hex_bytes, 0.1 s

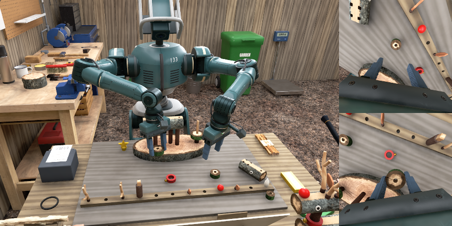R -40 582 829, 9 99 -12, -77 0 -63, 47. L 165 587 825, -11 99 11, -71 -1 -70, 66. Base. Camera 1556, 0 46 89, 100 -1 0

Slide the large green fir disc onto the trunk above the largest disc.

81F6FA78481180676BA848887EC8798227ED87D65C800800800
